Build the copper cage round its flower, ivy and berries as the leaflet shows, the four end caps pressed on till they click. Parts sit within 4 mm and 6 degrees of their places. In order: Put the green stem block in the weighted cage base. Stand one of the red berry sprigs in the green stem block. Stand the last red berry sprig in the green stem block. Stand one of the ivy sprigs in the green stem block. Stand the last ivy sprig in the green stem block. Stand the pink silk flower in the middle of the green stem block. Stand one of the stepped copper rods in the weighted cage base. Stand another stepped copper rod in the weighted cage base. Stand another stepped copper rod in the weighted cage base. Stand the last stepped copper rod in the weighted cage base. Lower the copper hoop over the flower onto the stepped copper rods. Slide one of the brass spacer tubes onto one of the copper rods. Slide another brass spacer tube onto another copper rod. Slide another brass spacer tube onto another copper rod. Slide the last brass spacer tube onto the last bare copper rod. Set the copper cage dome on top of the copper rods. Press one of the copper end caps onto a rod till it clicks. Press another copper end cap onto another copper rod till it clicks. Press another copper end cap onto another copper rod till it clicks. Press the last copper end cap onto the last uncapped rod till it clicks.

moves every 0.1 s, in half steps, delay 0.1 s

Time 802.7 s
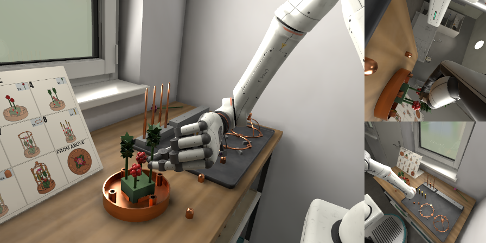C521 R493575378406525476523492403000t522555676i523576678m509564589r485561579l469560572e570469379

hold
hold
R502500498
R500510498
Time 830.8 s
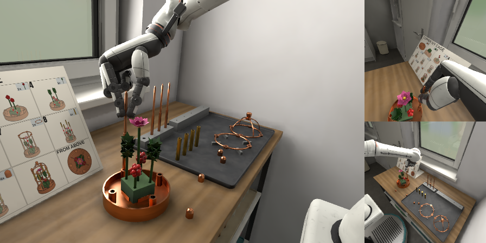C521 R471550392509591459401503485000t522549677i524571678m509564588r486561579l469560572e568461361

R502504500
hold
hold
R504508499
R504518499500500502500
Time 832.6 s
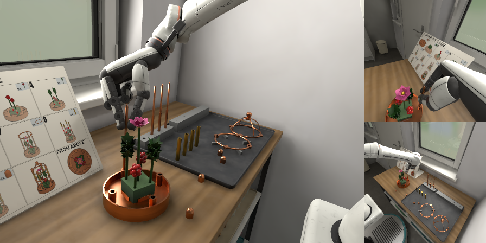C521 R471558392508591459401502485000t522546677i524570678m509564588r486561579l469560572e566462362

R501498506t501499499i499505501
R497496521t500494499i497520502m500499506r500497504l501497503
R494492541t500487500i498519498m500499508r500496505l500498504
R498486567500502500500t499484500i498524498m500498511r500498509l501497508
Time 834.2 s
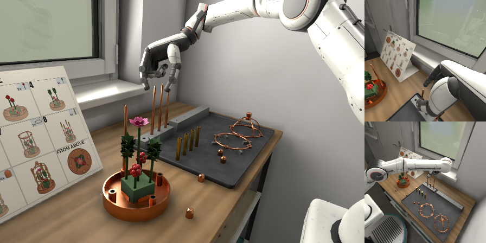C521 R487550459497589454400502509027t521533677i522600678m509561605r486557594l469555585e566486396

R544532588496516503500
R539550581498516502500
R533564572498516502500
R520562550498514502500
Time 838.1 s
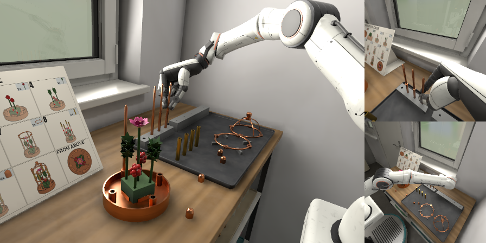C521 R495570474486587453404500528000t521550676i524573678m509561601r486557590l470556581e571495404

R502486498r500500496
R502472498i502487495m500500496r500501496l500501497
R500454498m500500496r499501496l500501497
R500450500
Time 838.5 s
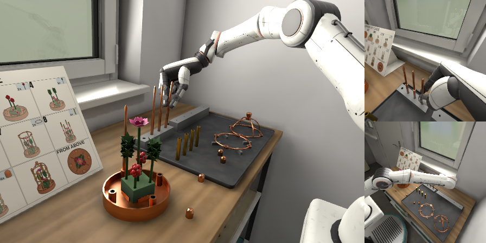C521 R495567474486587453404500528000t520549677i525570677m509561596r486558586l470557577e571494404

R500454498i502488495m500501496r499501496l500501497
R502464498
R501480496
Rt504519494m500502498r500502498l500501499
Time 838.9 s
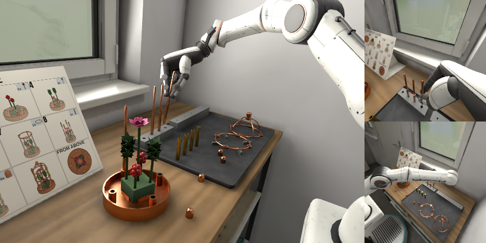C521 R495558474486587453404500528000t520548677i525570677m509562591r486559581l469559574e571492403

hold
hold
R515490480500498500500
R530482459500494500500i501489496r500501500
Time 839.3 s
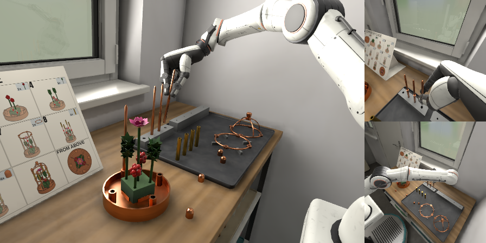C521 R495558474486587453404500528000t521548677i525570677m509564589r486560579l469560573e571492403

R541472433500492498500
R541470413499488496500
R529470399499486496500
R514474391497484494500
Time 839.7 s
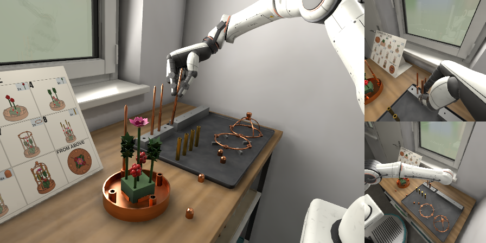C521 R502554461489587452403501523000t521548677i524570677m509564589r486561580l469560573e575479393

R501480389497484494500
R493484386497484494500
R487488387497484494500
R483490385499484494500t505520494i502489496
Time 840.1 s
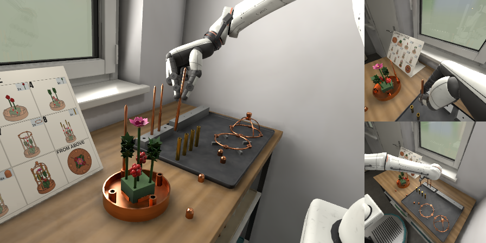C521 R503550437497587452401503513000t521548677i524570677m509564589r486561580l469560573e577466378

R481494386499484494500
R479496386497486496500
R477502390497486496500
R477506390497486496500
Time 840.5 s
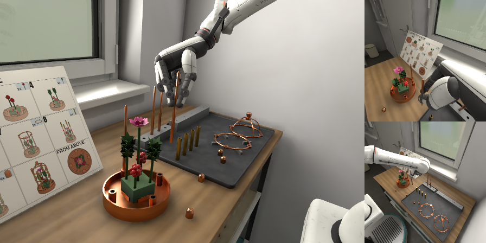C521 R498549414505587452400507502000t521549677i524570677m509564589r486561580l469560573e578460365

R481516402499488496500
R486522423500490498500
R491528453
R494532475498498500500
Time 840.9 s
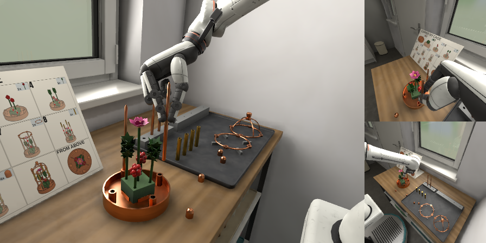C521 R494553393512587452401510493000t521549677i524570677m509564589r486561580l469560573e578457357

R499522490
hold
hold
hold
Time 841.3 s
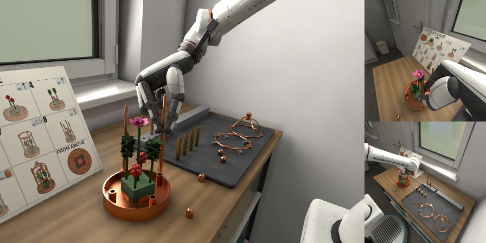C521 R493558390513587452401510492000t521549677i524570677m509564589r486561580l469560573e577457357

hold
Ri502490496
R504498501
hold
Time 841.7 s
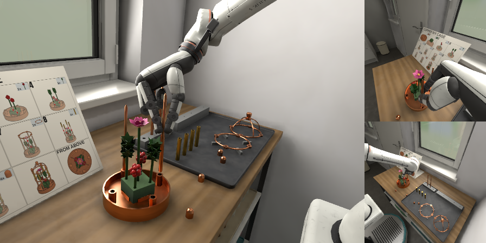C521 R493558390512587452401510492000t521549677i524570677m509564589r486561580l469560573e577457357

hold
hold
R500502498
R500504498
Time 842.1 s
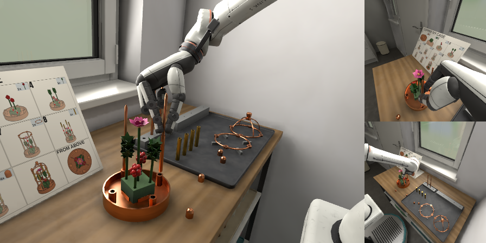C521 R493558390512587452401510492000t521549677i525570677m509564589r486561580l469560573e577457357

R502506498
R502508498500500502500t505521493
R502510500
R502508500
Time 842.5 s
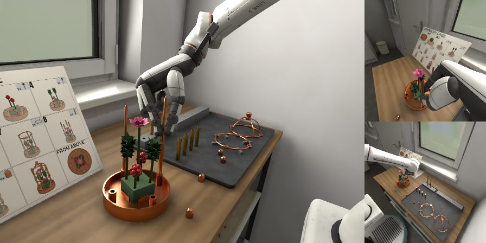C521 R493560390512587452401509492000t522549677i525570678m509564589r486561580l469560573e576457358

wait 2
R502498500
hold
R502500500
R502510500498500500500
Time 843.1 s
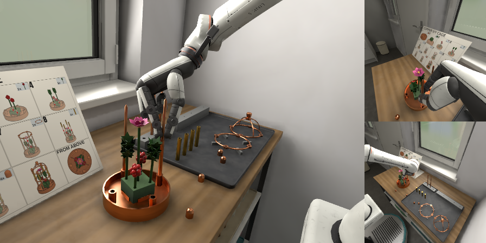C521 R493561390512587452401509492000t522549677i525570678m509564589r486561580l469560573e576457358

R502520500
R504524499498500502500
R504520499
R502516500
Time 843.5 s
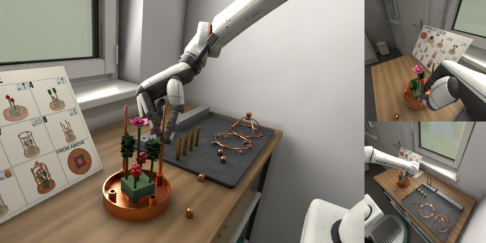C521 R493565390511586451401508492000t522549677i525570678m509564589r486561580l469560573e575458360

R502512500
R502506500
hold
hold
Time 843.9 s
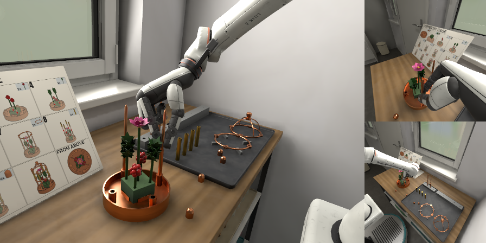C521 R493567390511586451401508492000t522549677i525570678m509564589r486561580l469560573e574459361

hold
R502500500t502511497i500495498
Rt499500500i500501500
R500500502t500499500
R500500502t500499500i500502501
Rt501500499i500504501
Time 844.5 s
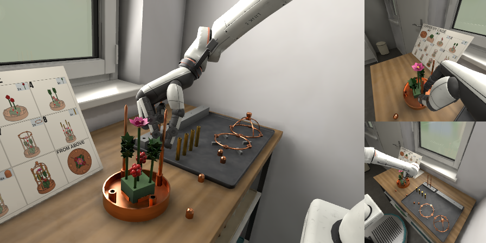C521 R493567391511586451401508492000t521546677i525570677m509564589r486561580l469560573e574459361

R501498506t500499499i499505501
R497494521t500494499i497519502m500498506r500497504l501497503
R492490538t500487500i497520499m500499508r500496505l500498504
R485480559t500485500i497526499m500500508r500498508l501497508
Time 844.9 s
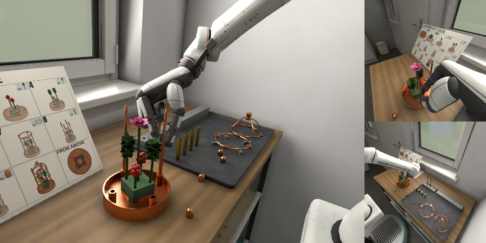C521 R493567393511586451401508492004t522544676i524575679m509563590r486560580l469559573e573460362

R479468578502500502500t500487500m500500503r500499505l500499505
R479460588t500495500m500500503r500500503
R479456588504500501500t499500500i500502500m500500503r500500503l501500502
R481456588t500503500r500500503l501500502
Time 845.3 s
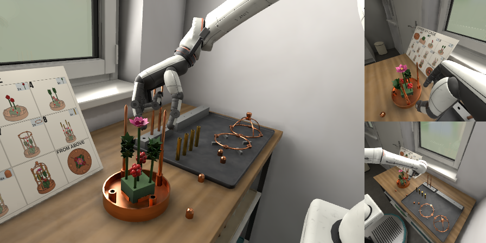C521 R489561409511587452401507492032t522528676i521600678m509563598r486557588l469556580e570464371

R483456590504502501500t500504500m500500503r500500503l501500502
R488464593505502503500t500503500m499500503r500500503l500500502
R490472597505502503500t500502500m499500503r500500503l500500502
R497484600502504502500m500500503
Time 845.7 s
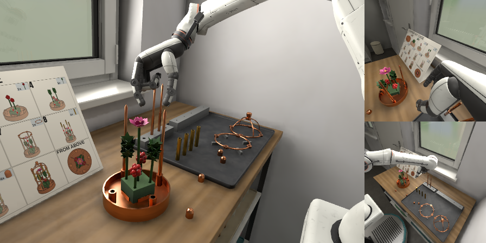C521 R485552429509588454400507493028t522532677i522600678m509563602r486557592l469556583e566472381

R499494601503504504500l501499501
R505506600503504504500m500499502
R510514596503506504500
R513522589503506504500m500500501
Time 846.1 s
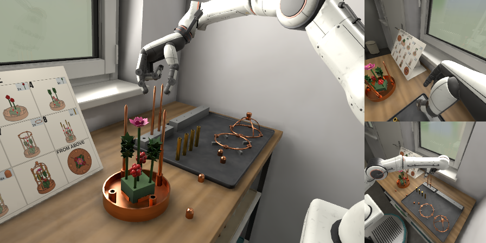C521 R485550451507589455400505495027t521532677i522601678m509562605r486557594l470555584e563488396

R512526579503506506500
R512528563503506506500
R510528555503506506500
R507526535503504506500
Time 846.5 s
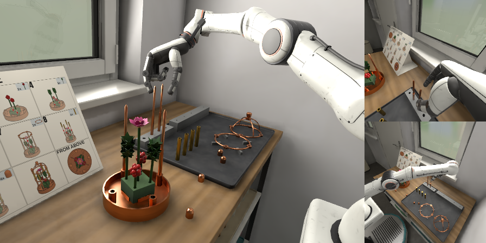C521 R488555469502590456400502500027t521532677i522600678m509562606r486557594l470555584e562508408

R505522509503504504500
R502510490
hold
hold
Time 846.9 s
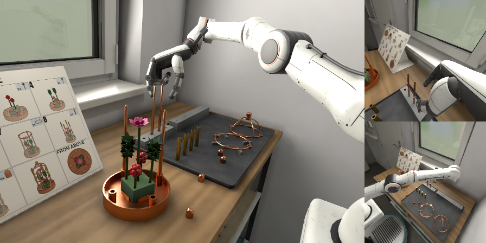C521 R489560473499590457400500502027t521532677i522600678m509562606r486557594l470555584e564510409

R502500498502500500500
R502498498
hold
hold
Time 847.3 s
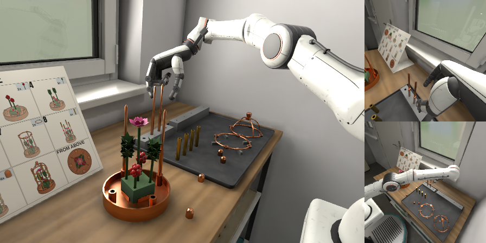C521 R489560472499591458400500502027t521532677i522600678m509562606r486557594l470555584e564508409

R500498490t500505500i500496500
R501498482
R501498478i500496500
R501498480502500500500t500504500i500496500
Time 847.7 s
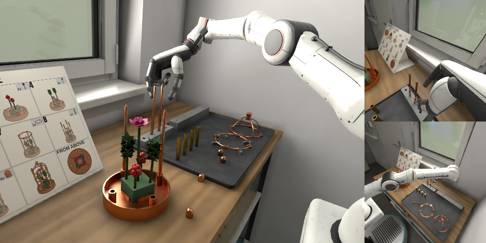C521 R489560471499591458400500502022t522536677i522598678m509562606r486557594l470555584e564505407

R501500482t500504500i500496500
R501498480i500496500
R501500480t499504500i499495500
R501500482t500504500
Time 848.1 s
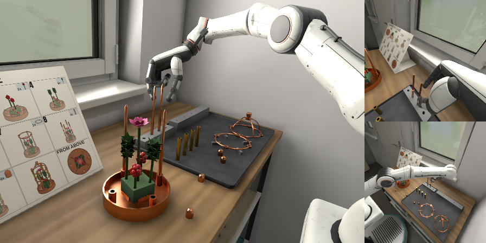C521 R489561467499591458400500502016t522540677i522594678m509562606r486557594l470555584e565498404

Rt500504500i500495500
Rt500504500i501495500
Rt500504500i501495500
Rt500504500i501495500
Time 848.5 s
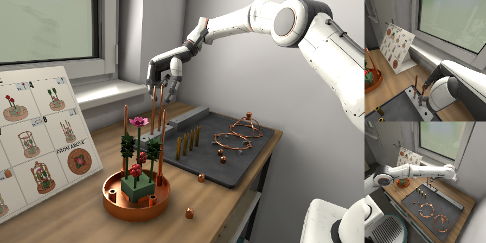C521 R489561465499591459400500502008t522545677i522588678m509562606r486557594l470555584e565495402

Rt500504500i500495500
Rt500504500i500495500
R499496496t499504500i500495500
Rt500504500i501494500
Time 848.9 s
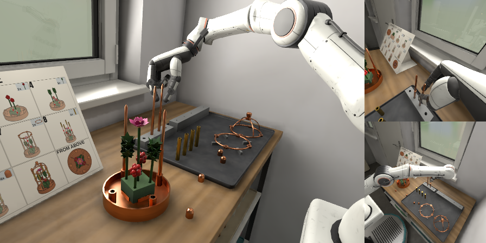C521 R489561465499591458400500502000t522550677i523582678m509562606r486557594l470555584e565495402

Rt500504500i501494500
Rt500501500i500497500
Rt501506498i501494497m500500498r500500499l500500499
Rt501513496i502488495m500499495r500500496l500500496
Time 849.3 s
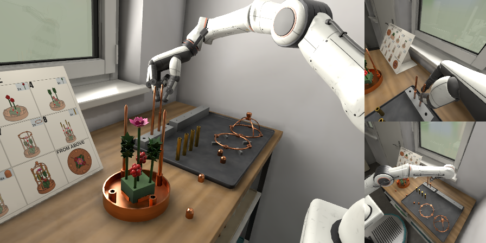C521 R489561465499591458400500502000t521552677i523578679m509562606r486557594l470555584e565495402

Rt502517494i503485494l501501496
Rm500500495r500500496l501501496
Ri502484494m500500495r500500496l501501496
Rt501515495i502484494r500500496
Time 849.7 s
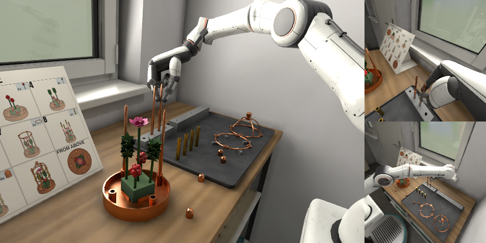C521 R489561465499591458400500502000t522555676i524577678m509561600r486557590l470556580e565495402

R502490498m500500496r500501496l500501497
R502480498m500500496r500501496l500501497
R502464498
R500452498t502515495m500500496r499501496l500501497
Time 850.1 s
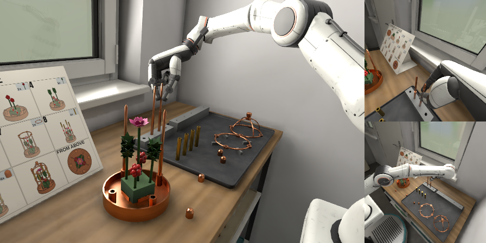C521 R489559465499591458400500502000t521554676i523577678m509562595r486558584l470557576e565494402

R500450498
R502460498m500501497r499501497l500501498
R502474498
Rm500502498r500502499l500501499
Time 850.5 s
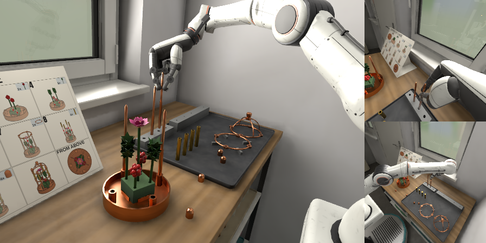C521 R489550465499591459400500502000t521554676i523577678m509562591r486559581l469559573e565493401

hold
hold
hold
R504480487500492500500
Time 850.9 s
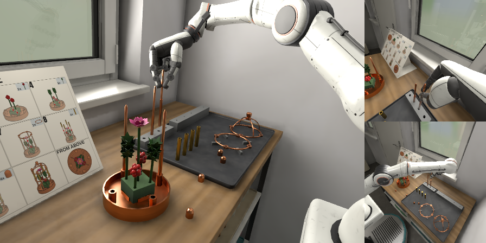C521 R489549465499591459400500502000t521554676i523577678m509564589r486560580l469560572e565494401

R506464473502484502500
R503454453502474502500
R499454438502468500500
R487462425500464500500
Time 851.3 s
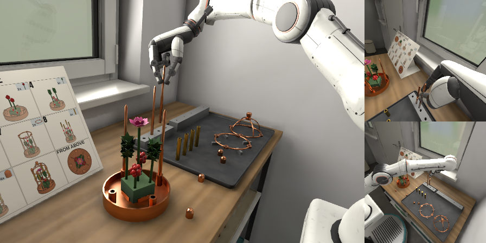C521 R490543460503592460400499492000t521554676i523577678m509564589r486560580l469560572e565492400

R479470414498462500500
R472482409498462498500
R468488406498462498500
R463492404498462500500
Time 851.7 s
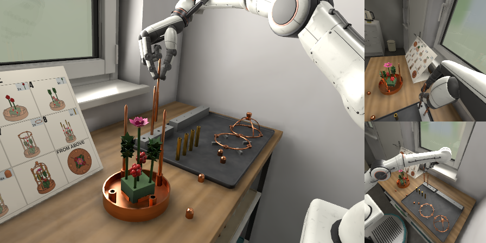C521 R486537443513592463406499465000t521554676i523577678m509564589r486560580l469560572e559489395

R463494404498462500500
R465496402498462500500
R465496400498462500500
R464498398498462500500
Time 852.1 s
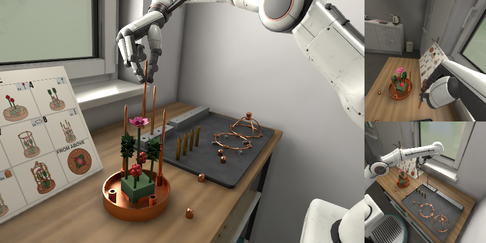C521 R478537424522592468419499441000t521554676i523577678m509564589r486560580l469560572e552487388

R466500398498462500500
R471502399498464500500
R472502397498464500500
R479504398498464500500
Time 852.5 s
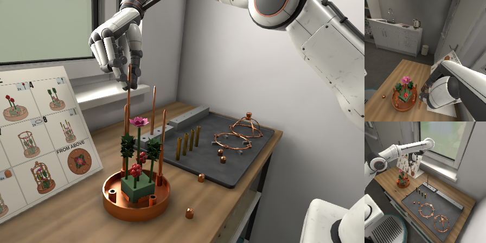C521 R470537403530592475439498421000t521554676i523577678m509564589r486560580l469560572e544486379

R487506399498464498500
R499512399497462496500
R508518404497464496500
R516526419497468496500
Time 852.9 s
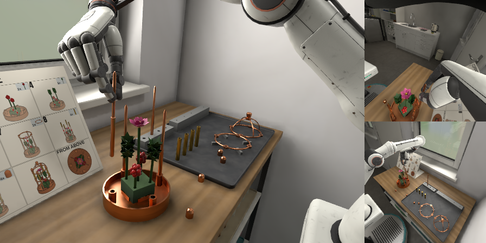C521 R467539382536592484463499407000t521554676i523577678m509564589r486560580l469560572e538485370

R519530438497476494500
R515536463497486496500
R510534484498492498500
R507520495
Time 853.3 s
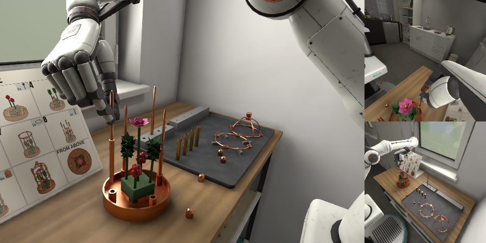C521 R469546369541591491480499402000t521554676i523577678m509564589r486560580l469560572e536482363

R504506497
R502498500
hold
hold
